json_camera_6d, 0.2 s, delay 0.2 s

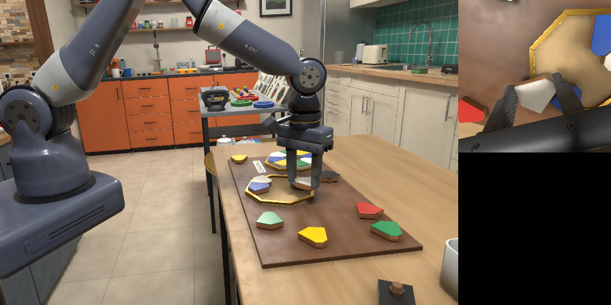R 163 59 715, 5 95 30, -70 -18 69, 48. Base. Camera 348, -5 -95 -30
{"arm": {"position": [0.163, 0.059, 0.715], "rotation": [-0.713, 0.249, -0.655, -0.699, -0.181, 0.692], "gripper": 0.048}, "base": [0.000, 0.000, 0.000]}

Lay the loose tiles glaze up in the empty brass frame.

{"arm": {"position": [0.155, 0.059, 0.738], "rotation": [-0.871, 0.191, -0.452, -0.488, -0.239, 0.840], "gripper": 0.038}, "base": [0.000, 0.000, 0.000]}
